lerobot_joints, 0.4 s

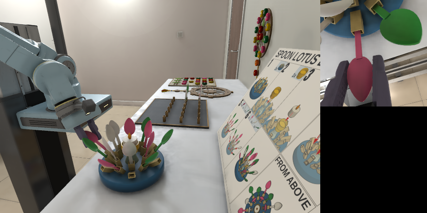R joints 99 56 65 134 84 -37 63, 372 -299 69, 43 -8 -90, -17 -99 1, 31. Torso joints 519. Camera 663 -674 315, -21 92 -33, 98 21 -4
{"j1.pos": 99.0, "j2.pos": 56.3, "j3.pos": 65.2, "j4.pos": 133.7, "j5.pos": 84.1, "j6.pos": -36.6, "j7.pos": 62.6, "grip.pos": 42, "t1.pos": 519.0}

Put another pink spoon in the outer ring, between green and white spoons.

{"j1.pos": 98.1, "j2.pos": 58.1, "j3.pos": 65.5, "j4.pos": 132.6, "j5.pos": 84.2, "j6.pos": -38.4, "j7.pos": 63.0, "grip.pos": 42, "t1.pos": 519.2}
